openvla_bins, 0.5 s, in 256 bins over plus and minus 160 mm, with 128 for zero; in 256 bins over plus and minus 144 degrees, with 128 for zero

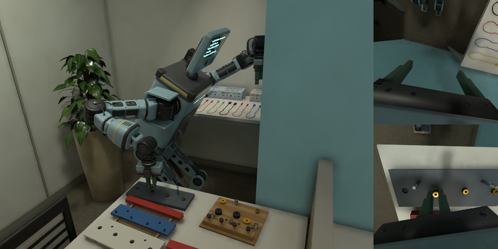R -159 285 1300, 6 92 38, 98 2 -20, 14. L 411 -254 1613, 5 92 38, 41 -37 84, 110. Base. Camera 1547, -5 -92 -38

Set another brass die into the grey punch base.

127 132 130 128 128 128 16 128 128 128 128 128 128 255 128 128 128
